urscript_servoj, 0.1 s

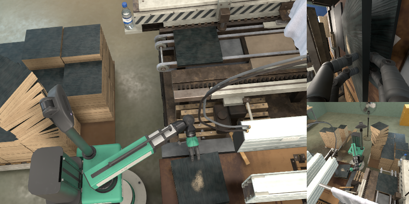R joints -28 64 55 -54 -108 -77, 601 78 102, 9 -82 -56, -6 56 -83, 7, tips 18 -4 141, 18 19 149, -18 19 149, -18 -5 140. Torso joints 510. Camera 436 -399 1867, -3 45 -89, 100 -7 -7
servoj([-0.4871, 0.064, 0.055, -0.9413, -1.8841, -1.3473])
rq_move(241)
set_thumb([0.018, -0.004, 0.141])
set_index([0.018, 0.019, 0.149])
set_middle([-0.018, 0.019, 0.149])
set_ring([-0.018, -0.005, 0.140])
set_torso([0.510])

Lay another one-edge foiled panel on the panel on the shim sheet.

servoj([-0.4802, 0.063, 0.054, -0.8882, -1.8672, -1.3362])
rq_move(246)
set_thumb([0.018, -0.005, 0.140])
set_index([0.018, 0.019, 0.150])
set_middle([-0.018, 0.020, 0.150])
